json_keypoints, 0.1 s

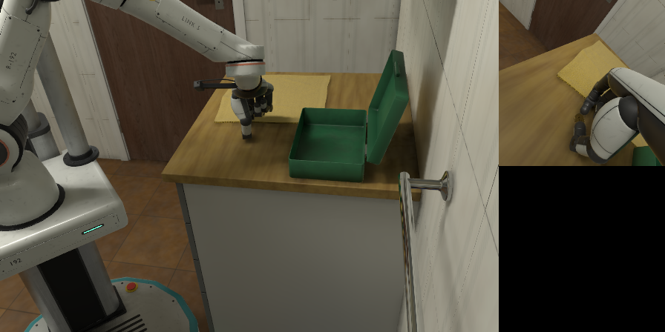R 75 575 -2, 1 1 -100, -85 53 0, 6, tips 24 46 155, 25 84 156, 9 62 93, -14 58 83, -31 58 75. Camera 995 73 620, -72 39 -57, 53 85 -9
{"arm": {"points": [73.5, 574.2, 118.0, 85.6, 568.2, -2.0, 63.7, 581.7, -2.1], "thumb": [24.1, 45.8, 155.0], "index": [25.4, 84.0, 156.2], "middle": [9.1, 61.8, 93.1], "ring": [-14.4, 57.9, 82.9], "little": [-30.7, 58.5, 74.6]}}

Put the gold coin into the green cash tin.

{"arm": {"points": [73.7, 574.0, 117.8, 83.4, 569.5, -2.1, 66.4, 580.0, -2.2], "thumb": [25.1, 49.6, 153.3], "index": [26.4, 80.6, 154.7], "middle": [9.1, 63.2, 92.1], "ring": [-14.8, 59.7, 82.1], "little": [-30.3, 58.5, 74.2]}}
